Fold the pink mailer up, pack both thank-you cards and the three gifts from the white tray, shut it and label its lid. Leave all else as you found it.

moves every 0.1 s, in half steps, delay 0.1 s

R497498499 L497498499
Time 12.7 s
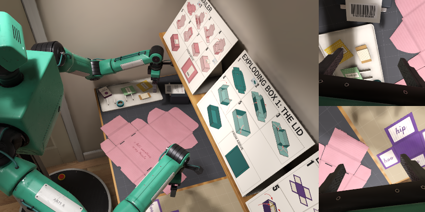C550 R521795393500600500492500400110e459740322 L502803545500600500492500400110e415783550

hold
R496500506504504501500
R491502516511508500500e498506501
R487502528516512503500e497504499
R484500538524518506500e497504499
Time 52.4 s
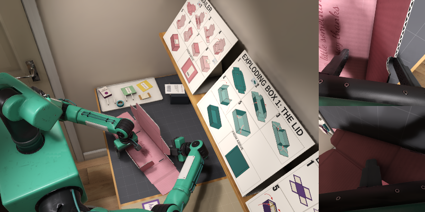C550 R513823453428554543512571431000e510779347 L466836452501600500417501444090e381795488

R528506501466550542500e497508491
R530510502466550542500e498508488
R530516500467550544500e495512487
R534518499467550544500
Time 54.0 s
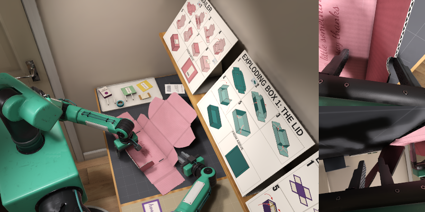C550 R531828446446537575419500442044e508787330 L466836452500600500417501444089e381795488

R468494492500498500531
R460494495500500500528
R454492508
R451494524500500500490e492506501
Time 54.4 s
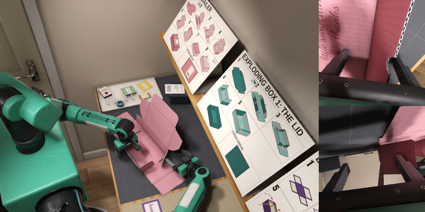C550 R523826446446538575419500442092e505790326 L466836452500600500417501444090e381795488

R454498538
R462502543500500500471
R467506537
R473506525500500500471
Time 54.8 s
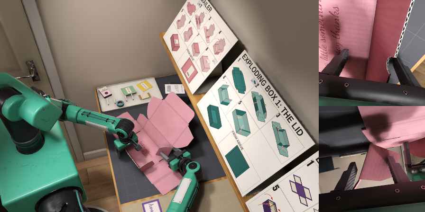C550 R515827454446538575419500441058e503791330 L466836452501600500417501444089e381795488

R479506512
R485506505500500500472
R489506500
R492504496500500500488
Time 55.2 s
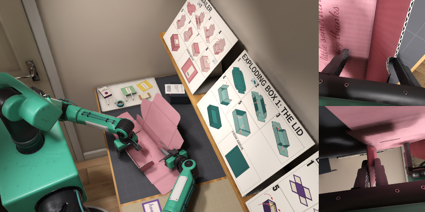C550 R511828455445538575419500441009e502792331 L466836452500600500417501444090e381795488

hold
hold
R500504500
hold
R500510500
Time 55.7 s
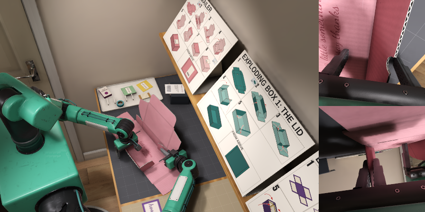C550 R511828455444538574420500440007e502792331 L466836452501600500417501444090e381795488

R500516500
R500518500
hold
hold
L492480494494500508500
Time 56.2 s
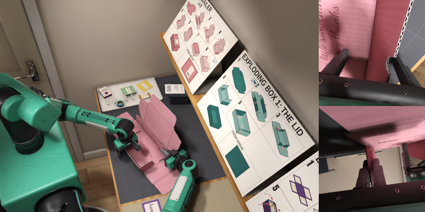C550 R511828455444537574420500439007e502792332 L466837452501600501417501444090e381795488

L489440493494496508500e517488519
L490406497495494504500e530460549
L485402499497494503480e533438569
L466420506501496502500e510428575
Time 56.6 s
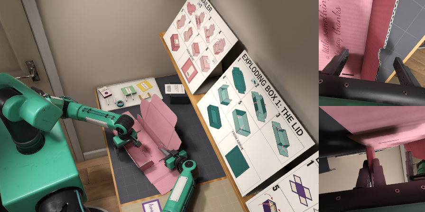C550 R511828455444536575420500440007e501792331 L464823451498600498419498442088e385788496

L445446513500496500465e478428569
L430472519e445438554
L425492521499500498468
L421506524501500497500
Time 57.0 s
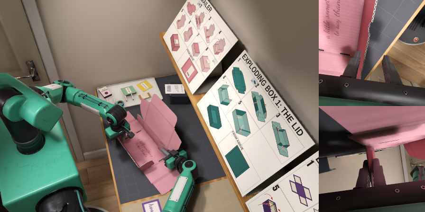C550 R511828455444536575420500440007e501792331 L453814454499600499420498440032e376775507

L425516527504500499485
L436542535502500499500
L451566541500500500505
L473574550
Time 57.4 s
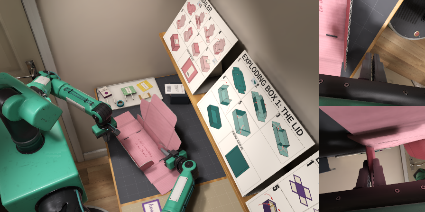C550 R511828455444536575420500440007e501792331 L438820461500600500420500440003e358764511

L497562552500500500524
L525536553
L543512548500500500527
L548500534
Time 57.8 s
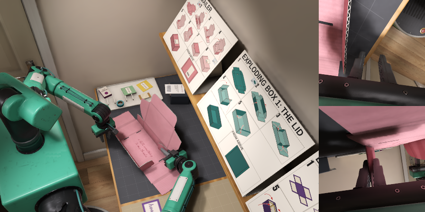C550 R511828455444536575420500441007e501792331 L439831471500600499420499440037e357763512

L545500518502500499531
L548500498
L553498481500500500506
L554498462500500500500
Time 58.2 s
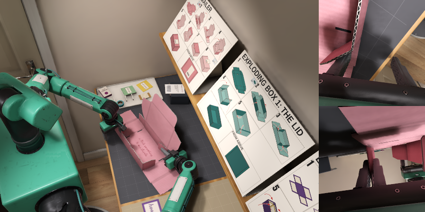C550 R511828456445536576419500442007e501793331 L449831474500600500420500440081e365769510

L552498450500500500480
L544500444
L533500450500500500464
L521500465
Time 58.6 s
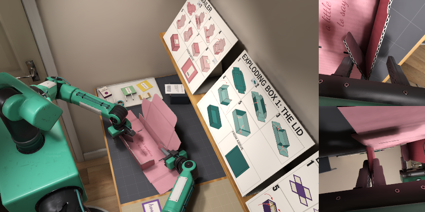C550 R511828456445536576419500441007e501792331 L459831465500600500420500439050e377777505

L512498479500500500469
L506500487
L500502489
hold
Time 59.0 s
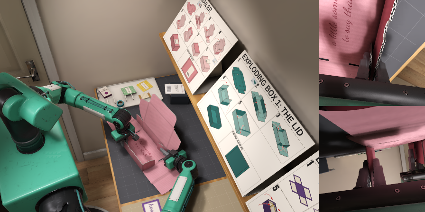C550 R510828455443536574420499440007e501792332 L462831461501600500421501439010e380780504

hold
hold
L495500517498502501522
L493500539498502501536
L484500557
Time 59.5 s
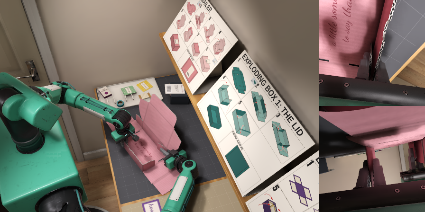C550 R511828456444535575420499440007e501792332 L462831463501600500420501440021e378778505

L480498558498498501500
L478498559496488499500
L478498563488476496490
L482496570480456492500
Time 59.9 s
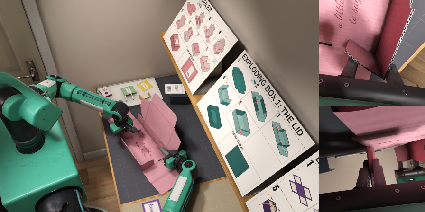C550 R511828456445535575419500441007e501793331 L458831475501600497424499435046e369770510

L490494574473440489484
L498492573466432489500
L506492570463432492490
L513494566460436495500
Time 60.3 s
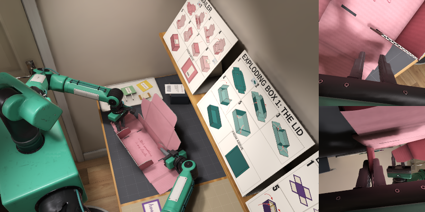C550 R511828456445535575419500441007e501793331 L456829490513597479457487411018e357762512

L520496563454438497492
L524496562453438500500
L527496563453438500492
L539498562453440500500
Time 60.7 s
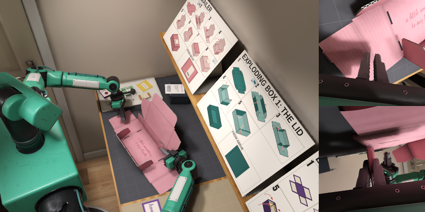C550 R511828456445535575419500441007e501793331 L460829504529586459499457410000e355763510

L556502561452444502500
L578506551457454505500
L591510534464464506500
L593510492476478504500
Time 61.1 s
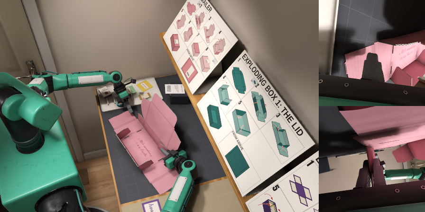C550 R511828456445535575419500441007e501793331 L473829516545571446530431434000e368774507

L583508453486488503500
L562504429
L533502427
L488500453
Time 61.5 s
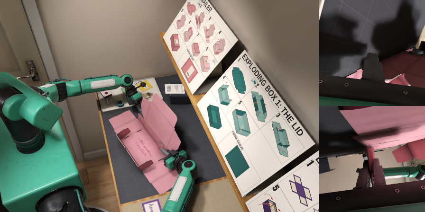C550 R511828456445535575419500441007e501793331 L488831507548567443536426444000e376779504

L448500480504500499500
L431498484508498499500
L434496468513498500500
L448498450520498503500
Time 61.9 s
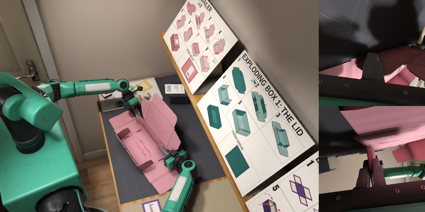C550 R511828456445535575419500441007e501793331 L479831501549569447537428441000e362776504

L464498441526498508500
L485500433530498513500
L504500433533496516500
L523498439538494518500
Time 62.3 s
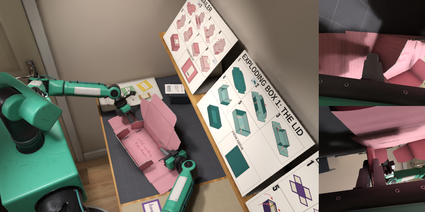C550 R511828456444535575420500441007e501792331 L473831489545581462542443429000e357772506

L536498447541492519500
L547498466538492518500
L553498481531492515500
R501516496497502497500 L555498493526492512500
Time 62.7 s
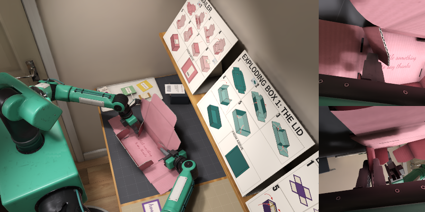C550 R511828456444536575420500441007e501792331 L480831480535593488552470420000e372780503

L550498497520494510500
L532498499511498507500
hold
hold
